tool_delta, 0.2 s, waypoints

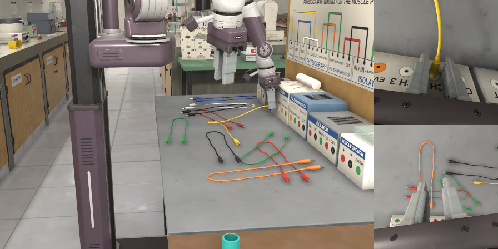R 87 169 1003, -3 98 19, -48 -18 86, 24. L 330 393 1644, 17 99 2, -9 -1 100, 24. Base. Camera 1217, 0 28 96, 100 1 0

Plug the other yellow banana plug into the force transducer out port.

R500500500 L500499496 B500500500
